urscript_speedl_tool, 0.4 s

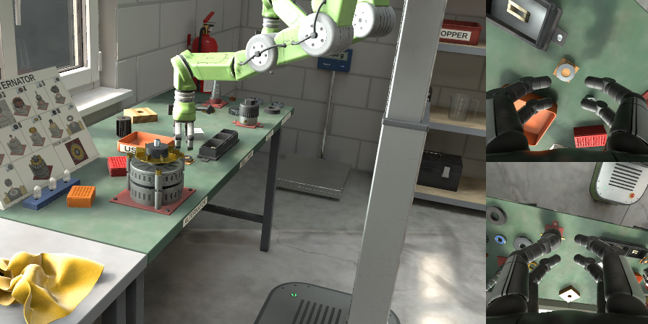R 118 373 1956, 0 100 0, -9 0 -100, 23, tips 18 -19 146, 18 20 147, -18 19 146, -18 -19 147. L -144 562 1567, 0 100 -1, 17 -1 -99, 45, tips 18 32 133, 18 -29 130, -18 -29 130, -18 29 130. Base. Camera 614, 3 36 93, 100 -8 0

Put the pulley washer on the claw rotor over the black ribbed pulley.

speedl(in_tool([0.000, 0.000, 0.000, 0.00, 0.00, 0.00]), a=5) # right
rq_move(208) # right
set_thumb([0.000, 0.000, 0.000]) # right
set_index([0.000, 0.000, 0.000]) # right
set_middle([0.000, 0.000, 0.000]) # right
set_ring([0.000, 0.000, 0.000]) # right
speedl(in_tool([0.000, 0.000, 0.026, 0.00, 0.00, 0.00]), a=5) # left
rq_move(163) # left
set_thumb([0.000, 0.007, -0.003]) # left
set_index([0.000, -0.018, 0.007]) # left
set_middle([0.000, -0.018, 0.006]) # left
set_ring([0.000, 0.015, 0.007]) # left
set_base([0.000, 0.000, 0.000])
